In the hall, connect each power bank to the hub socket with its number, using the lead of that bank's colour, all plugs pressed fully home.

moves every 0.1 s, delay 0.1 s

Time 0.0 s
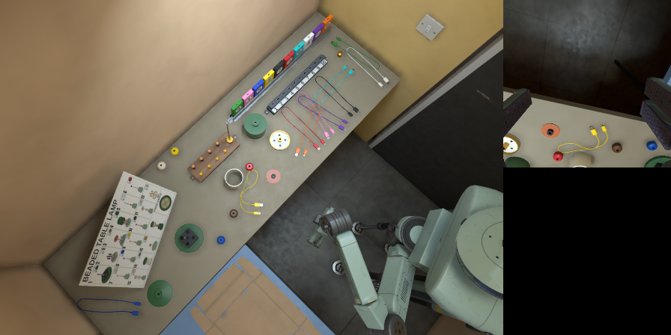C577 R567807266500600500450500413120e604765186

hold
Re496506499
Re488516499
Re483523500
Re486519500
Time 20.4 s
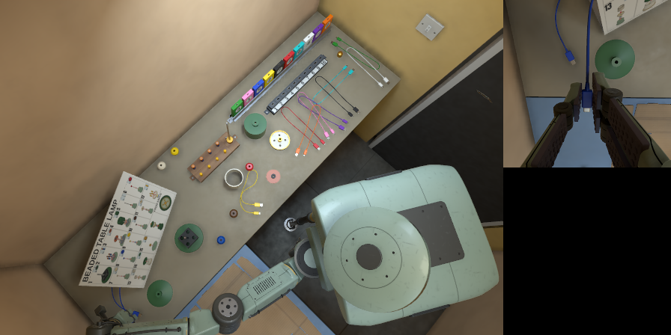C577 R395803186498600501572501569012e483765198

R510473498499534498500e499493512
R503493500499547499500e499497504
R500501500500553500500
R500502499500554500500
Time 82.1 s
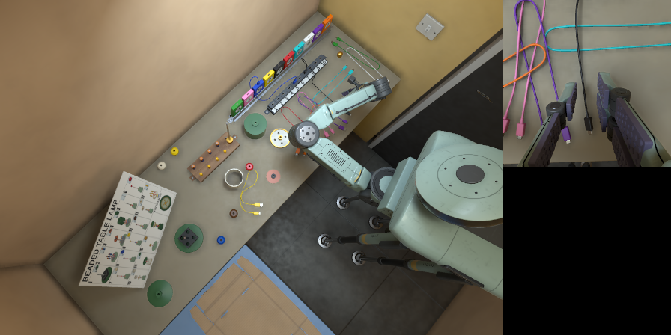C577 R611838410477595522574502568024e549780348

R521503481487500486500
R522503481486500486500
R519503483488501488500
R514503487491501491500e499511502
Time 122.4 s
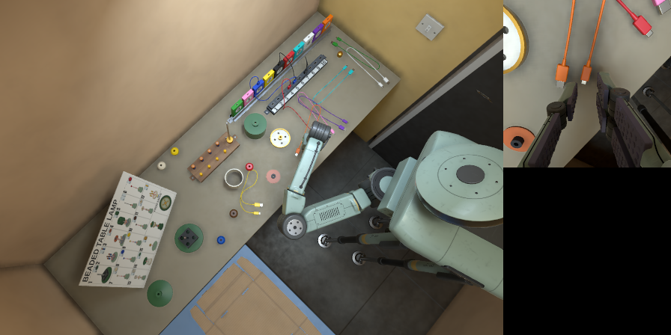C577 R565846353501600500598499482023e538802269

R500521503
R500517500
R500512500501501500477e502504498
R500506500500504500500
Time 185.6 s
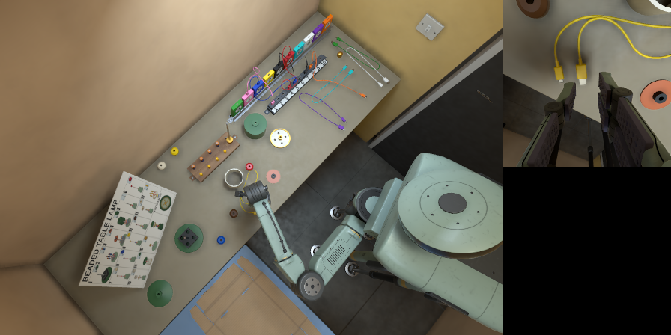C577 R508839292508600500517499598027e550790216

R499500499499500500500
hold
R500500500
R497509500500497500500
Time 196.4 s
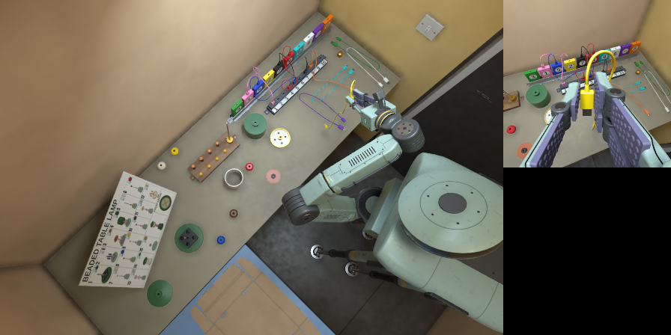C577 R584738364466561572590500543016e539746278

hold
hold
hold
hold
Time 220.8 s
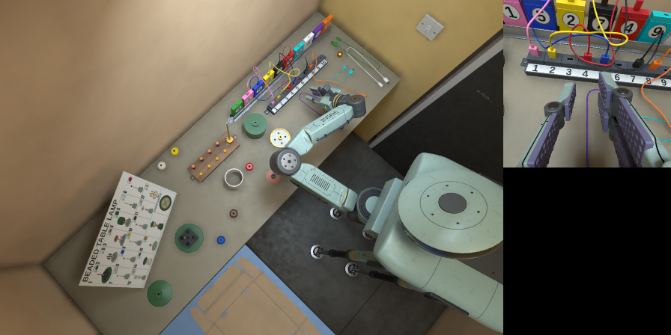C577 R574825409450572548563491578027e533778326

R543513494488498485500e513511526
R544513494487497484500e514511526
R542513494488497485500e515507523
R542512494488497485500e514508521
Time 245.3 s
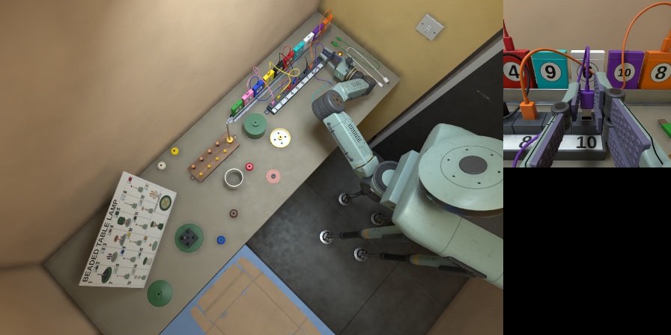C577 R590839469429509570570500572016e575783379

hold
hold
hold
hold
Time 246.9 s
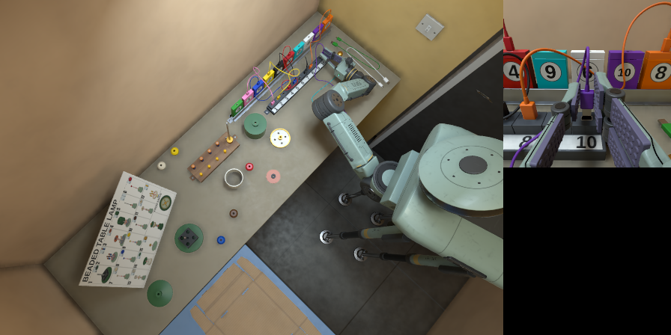C577 R590839469429509570570499572016e575784379

R500506500
R499505500
R499504500
R500505499
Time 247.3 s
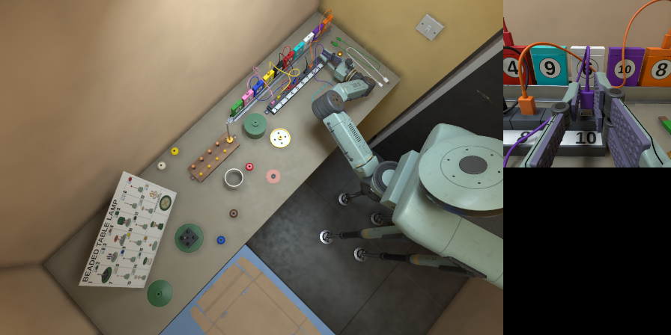C577 R590841469429508570570499572016e575785379

R501508499
R501511500498500499500
R501512500
R501514500497500498500
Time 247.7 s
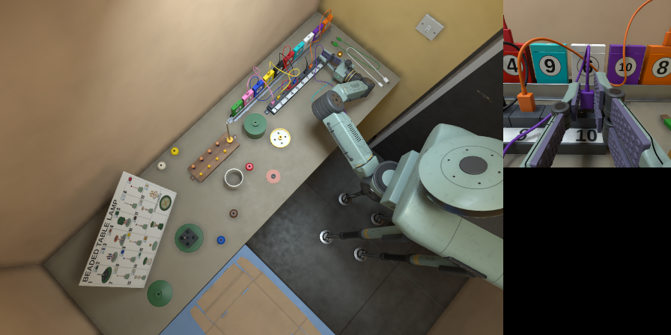C577 R590842469429507570570499572016e575787380

R501517500
R501519499497500497500
R500518499
R500519500
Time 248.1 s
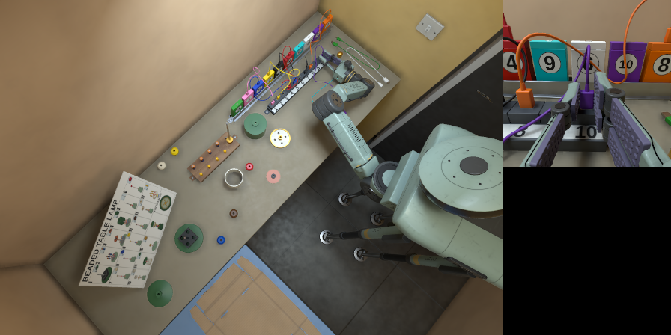C577 R590843469428506569569499572016e576788380

R500519500495501496500
hold
hold
R501509499497500498500
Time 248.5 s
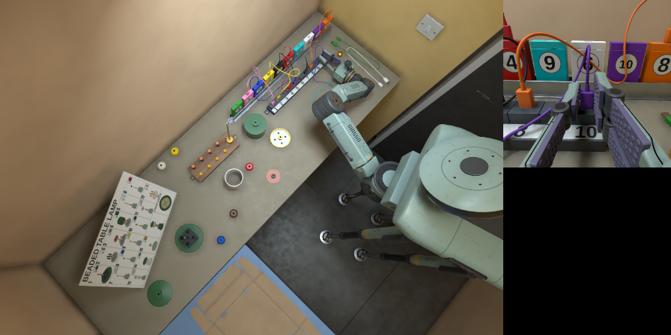C577 R590843469428507569569499572016e575788380

R501501499498500499500
R501499499
hold
hold
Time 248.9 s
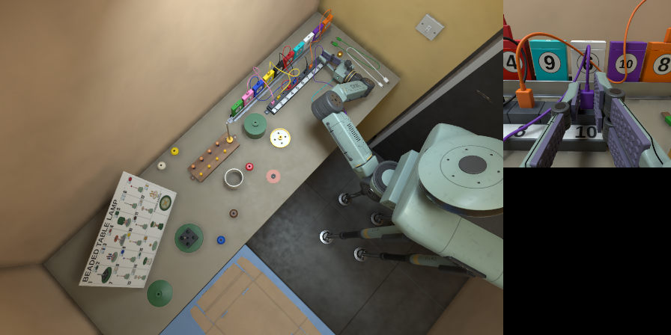C577 R590843469428508569569499572016e575788380

R501499499500500500511
hold
hold
hold
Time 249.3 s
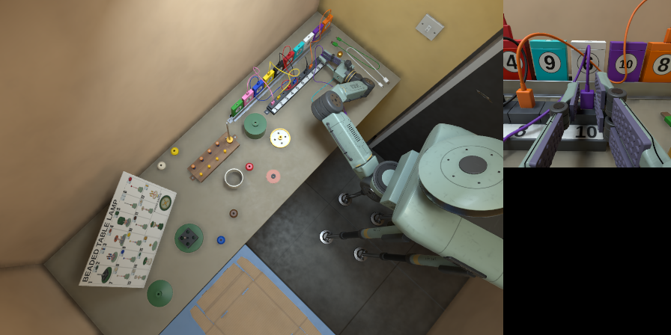C577 R590843469428508569570499572025e575787380

hold
hold
R505498495
R514496486e505494502
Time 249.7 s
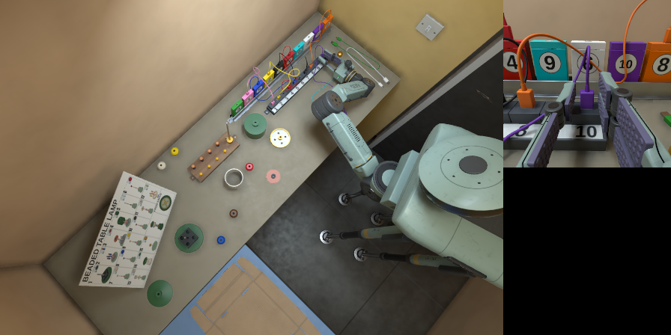C577 R590843468428508569569499572027e575787380

R520492481496500498497
R519488482490501495500
R516487482485501492500
R514489480484500491500
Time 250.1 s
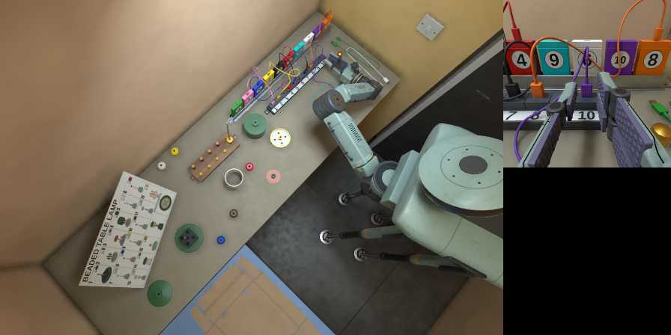C577 R598839461430519569570502571024e574780377

R513492478484501491500
R511495475485502491500
R510497473485502491500
R509500472484502491500e488489484
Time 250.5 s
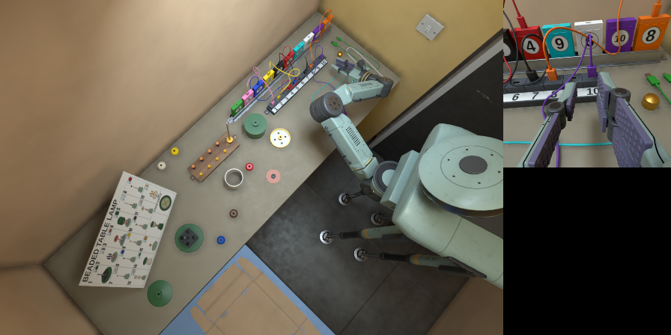C577 R603836450436543563573509568024e569774371

R508502472484502491500
R507502473485502490500
R506502472484503490500
R506503471484504490500
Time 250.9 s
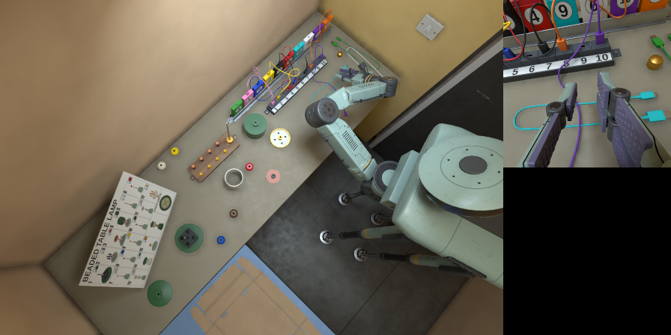C577 R607836440444563554576514563024e564772365

R507503471485503490500
R507503472485503490500
R506503472485504489500
R506504472486504489500
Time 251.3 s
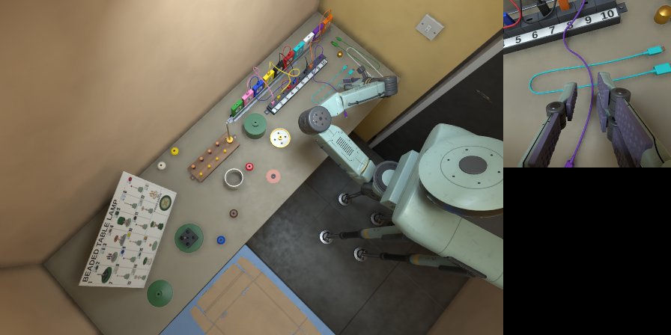C577 R610837425460583539583515554024e556774356

R507504471486504489500e487507485
R507503471486504489500
R506503472486504489500
R506503472486505488500
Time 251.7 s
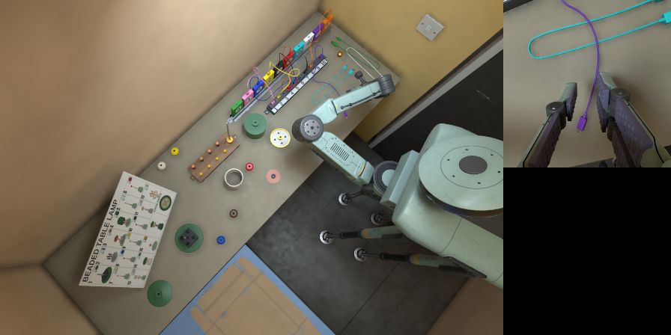C577 R613838414474593525588512546024e552777351

R506503471486505488500
R506503472487505488500
R506503475489504490500
R504502480491503492500
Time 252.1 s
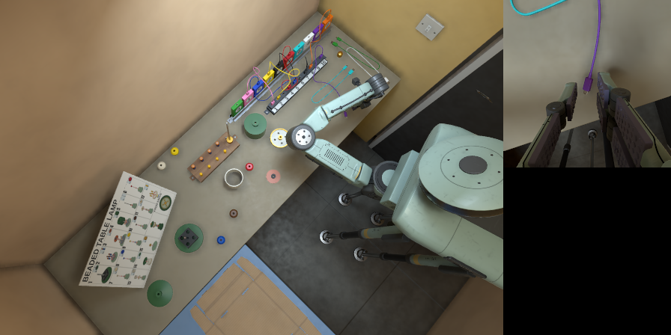C577 R616839400495600504593503537024e545786344

R503501489494502495500
R501501496e499500498
hold
R500500500
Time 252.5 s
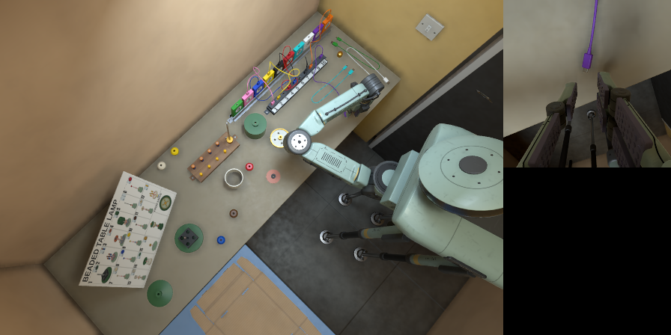C577 R617840396501600497594500534024e545788343

hold
R498503503501502496492
R494508507503505490500
R491511510505507486500
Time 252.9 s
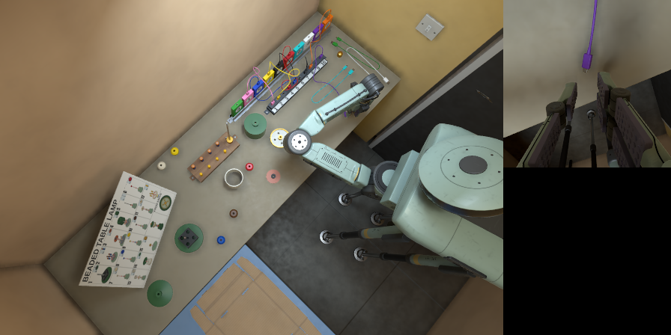C577 R616841396505600498595496532021e542792340

R491512511506507485500
R492512512506507484500
R492512512506507485500
R495514509504506488500
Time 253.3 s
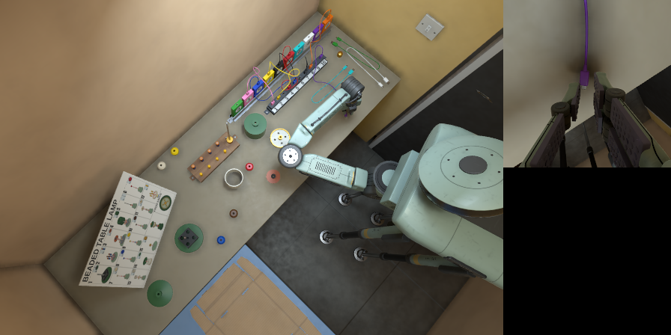C577 R613846402528596505594471520016e539810330

R502517504e500517494
R506516501e500507499
R504511501e501503502
R501506500
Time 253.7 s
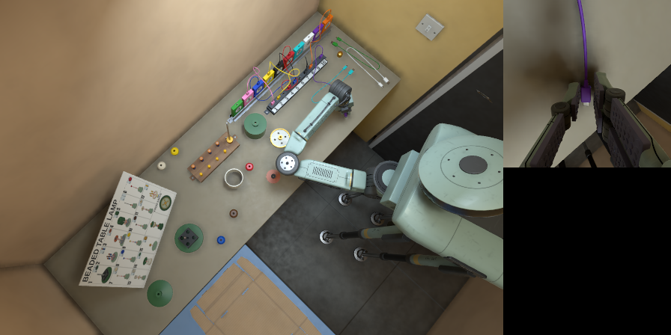C577 R613852403536593506592464516016e539815329

R499504500
R498503500
hold
R500501500500500500496
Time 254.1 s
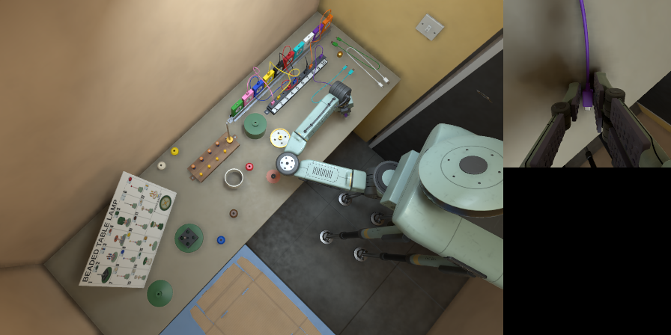C577 R613854403536593506592464516016e539816328

R501501500
R502501501500500504500
R503501501499500510500
R503501501497500514500
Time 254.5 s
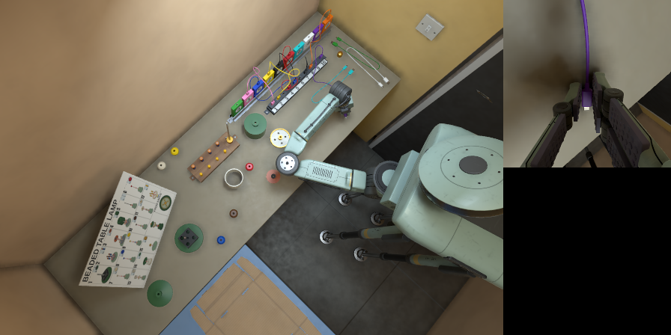C577 R613854403532595506593468516013e539812332

R503501501497500516500
R503501500497500516500
R503501500497500516500e512473529
R503502501498500512500
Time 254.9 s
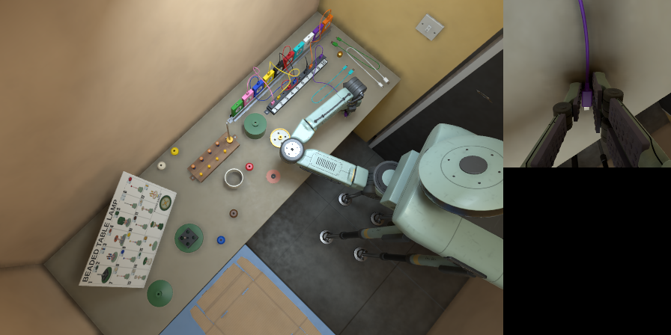C577 R615854404508600501598491517013e544801344

R503506501499500506500
R504508501
R504507500
R504505500500500499487
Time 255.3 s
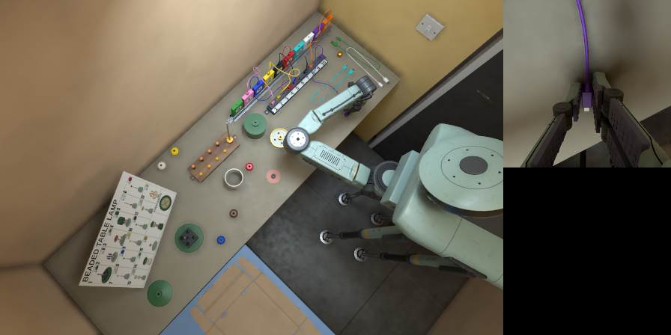C577 R616855404499600500599501517013e545798348

R503503500
R503502500
hold
R502502500
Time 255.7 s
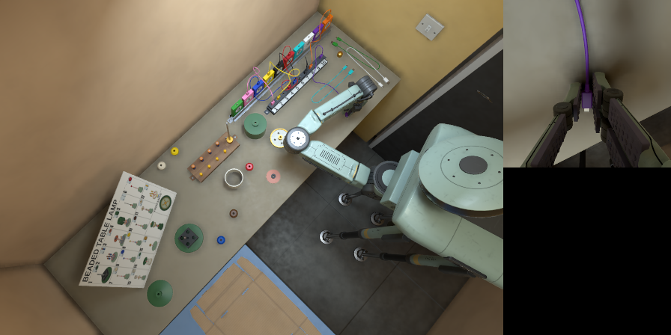C577 R616855404499600500599501517012e546799348

hold
hold
hold
hold
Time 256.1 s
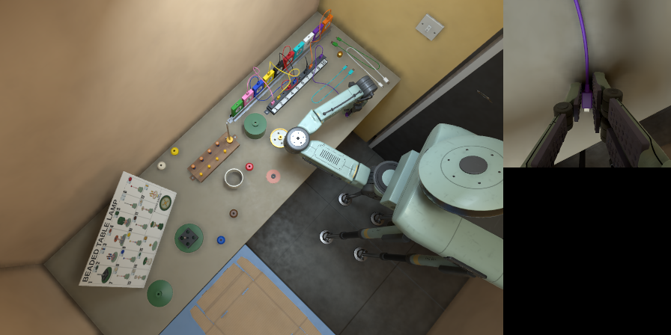C577 R616855404499600500599501517012e546799348

R501502500500500499510
R501501500500500499506
hold
hold
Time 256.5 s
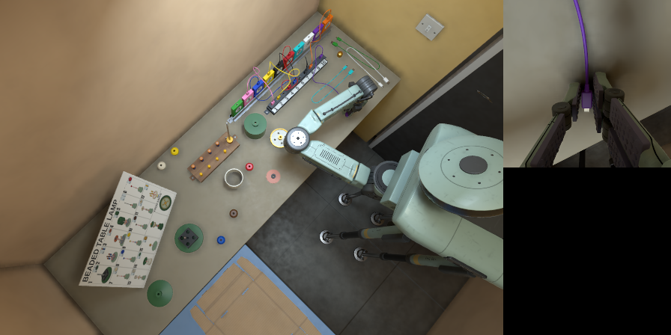C577 R616855404500600500599500517018e546799348

R501501502
R500500504
R499501505
hold
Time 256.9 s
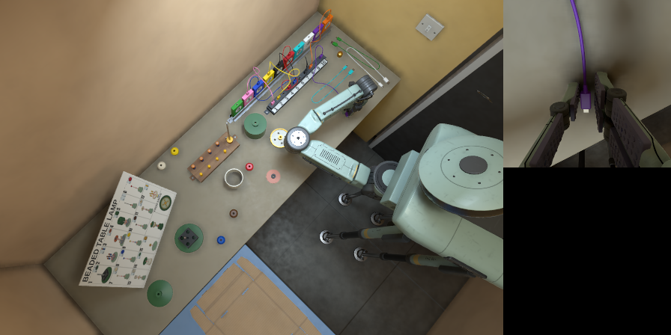C577 R616855405500600500599500517018e546799349

R500502501500500500500
R500502500500500500491
R500502500500500500491
R500502500500500500483
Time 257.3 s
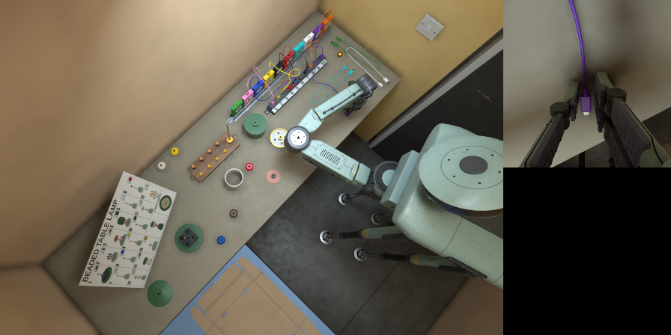C577 R616855405500600500599500517015e546799349

hold
hold
hold
hold
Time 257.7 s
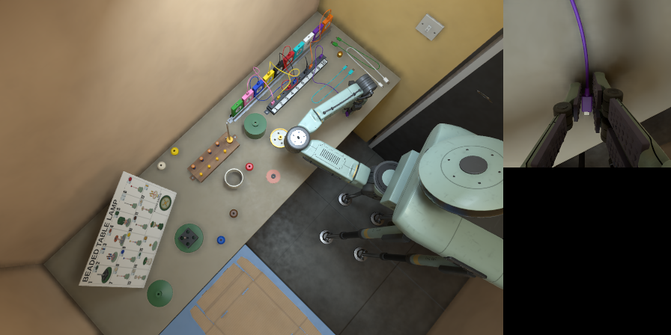C577 R617855405500600500599500517012e546799349

hold
hold
hold
R499502500500500500510
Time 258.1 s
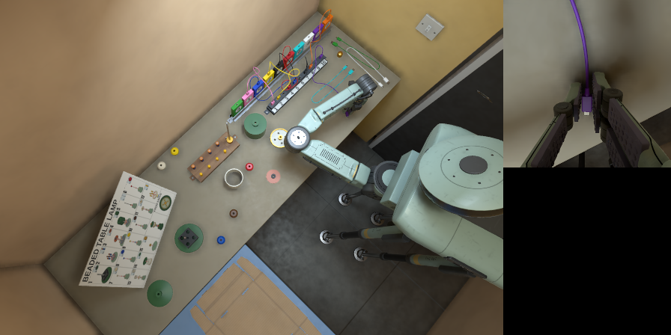C577 R617855405500600500599500517012e546799349

R499501500500500500505
hold
hold
R501501499
